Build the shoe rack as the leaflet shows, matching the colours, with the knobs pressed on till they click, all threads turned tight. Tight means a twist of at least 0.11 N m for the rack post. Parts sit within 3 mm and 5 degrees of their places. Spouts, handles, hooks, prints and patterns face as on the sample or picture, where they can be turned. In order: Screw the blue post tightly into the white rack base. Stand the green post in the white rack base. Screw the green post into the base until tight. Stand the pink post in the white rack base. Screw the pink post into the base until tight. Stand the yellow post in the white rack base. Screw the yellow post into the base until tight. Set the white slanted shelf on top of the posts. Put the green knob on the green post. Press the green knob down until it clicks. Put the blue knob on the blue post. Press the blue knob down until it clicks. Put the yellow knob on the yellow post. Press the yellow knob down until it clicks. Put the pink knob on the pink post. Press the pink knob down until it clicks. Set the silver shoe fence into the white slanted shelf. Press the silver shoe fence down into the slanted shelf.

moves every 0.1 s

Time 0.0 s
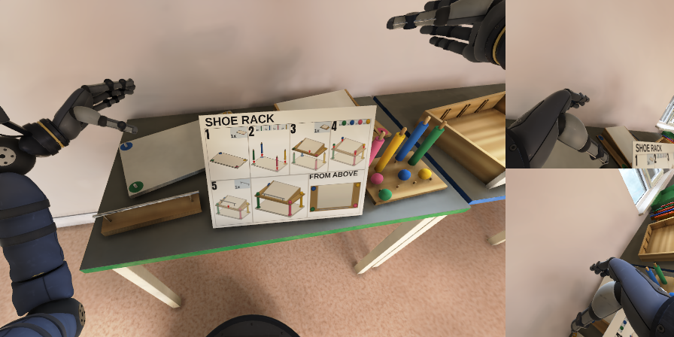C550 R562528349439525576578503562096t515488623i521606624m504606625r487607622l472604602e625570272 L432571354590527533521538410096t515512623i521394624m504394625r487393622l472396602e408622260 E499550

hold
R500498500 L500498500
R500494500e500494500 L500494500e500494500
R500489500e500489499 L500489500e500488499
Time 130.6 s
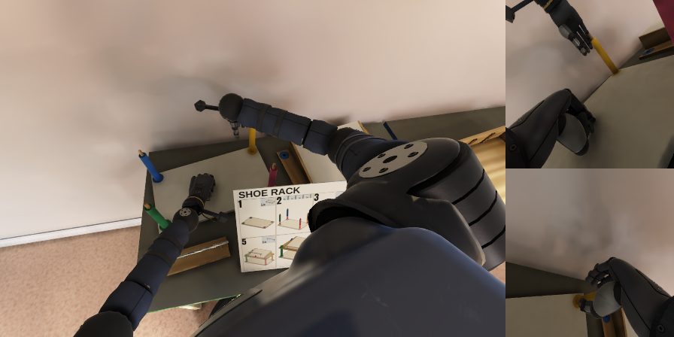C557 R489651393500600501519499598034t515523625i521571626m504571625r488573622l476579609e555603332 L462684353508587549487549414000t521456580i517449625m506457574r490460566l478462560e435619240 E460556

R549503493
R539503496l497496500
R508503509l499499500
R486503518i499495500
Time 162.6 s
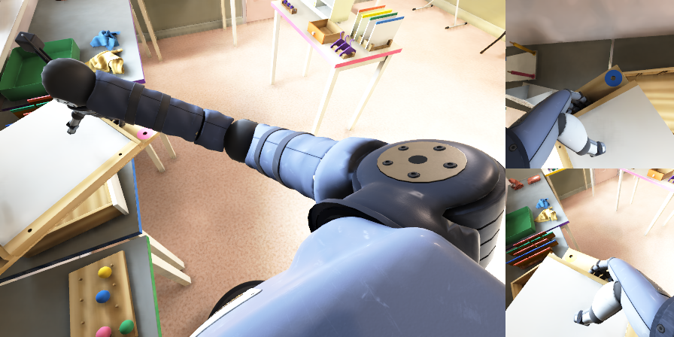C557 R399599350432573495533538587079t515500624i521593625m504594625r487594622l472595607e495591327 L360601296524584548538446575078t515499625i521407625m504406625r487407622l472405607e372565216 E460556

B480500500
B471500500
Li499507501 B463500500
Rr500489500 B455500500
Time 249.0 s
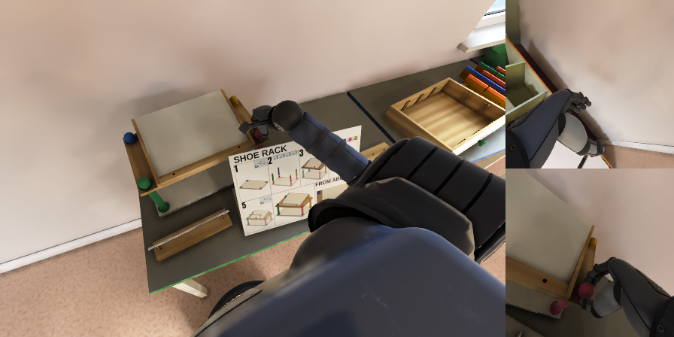C557 R505639377496599511466488593026t515527624i524567625m506567625r490543556l478542551e579614302 L339614220448576537563564456078t515499624i521407626m504407625r488406622l472405607e401541134 E460556

Rt500499500i500501500m500501500r500499500
Rt500498500i500503500m500502500r500499500
Rm500502500
Rm500502500
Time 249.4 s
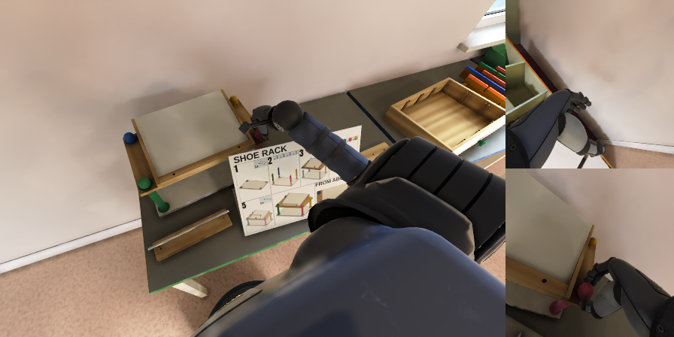C557 R505639377496599511466488593030t514524624i524570625m506570625r490542556l478542551e579614302 L339614220448577537563564456078t515499624i521407626m504407625r488406622l472405607e401541134 E460556

R500499500m500501500
R500493500
R500488499
R501491499t500499500r500500502l500499501
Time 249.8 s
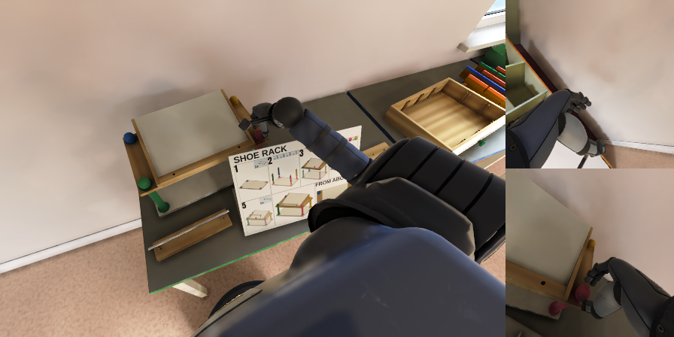C557 R505636377496599512466488593031t514524624i524570625m506570625r490542556l478542551e579614303 L339614220448577537563564456078t515499624i521407626m504407625r488406622l472405607e401541134 E460556

Ri500501500l500498504
Rt501498500m500501500r500499506l501497504
Rr500499504l501499505
R500500500t501503500i500496500m500497500r500499507l501499506
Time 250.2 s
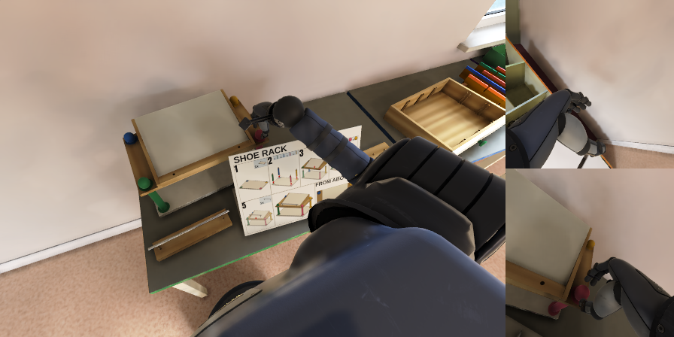C557 R506635377496599511466488593033t515523624i524571625m506571625r490541561l478539556e579613303 L339614220448577537563564456078t515499624i521407626m504407625r488406622l472405607e401541134 E460556

R500499500t500511500i500489500m500489500
R500498500i500489500m500489500
Rt500503500i500498500m500499500
Rt502517495i499492497m500493497r500500498l500501498
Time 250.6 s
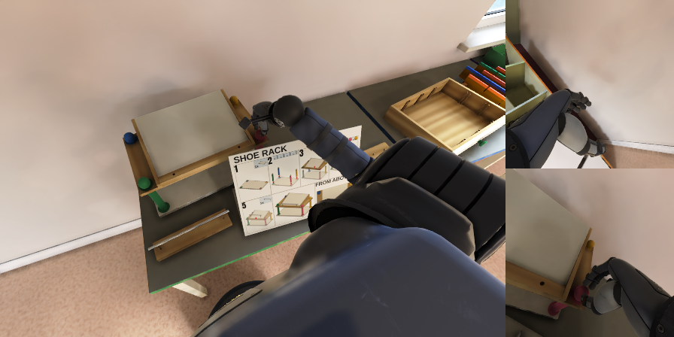C557 R506635377496599511466488593014t515532624i524561625m506561625r490540566l479539560e579613303 L339614220448577537563564456078t515499624i521407626m504407625r488406622l472405607e401541134 E460556

R500501500t500502500i500498500m500497500r500500501l500500499
R500502500m500497501r500500501
R499506500t500501500i500502501m500501501r500500501
R499511500t500502499m500501499r500500498l501500499
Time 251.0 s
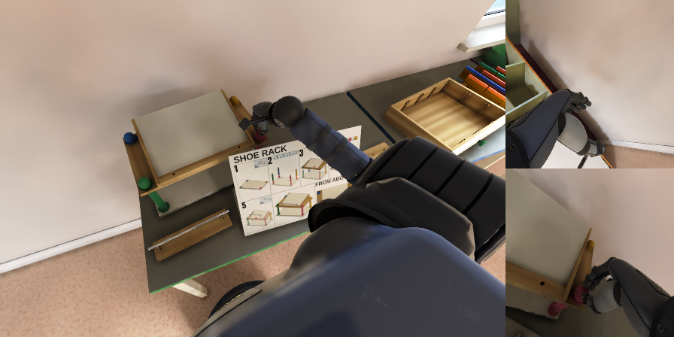C557 R505635377496599512466487593009t515535624i524559625m506559625r490540566l478539559e579613303 L339614220448576537563564456078t515499624i521407626m504407625r488406622l472405607e401541135 E460556

R500520500l501501498
R500527500r500500497
R500528500
hold
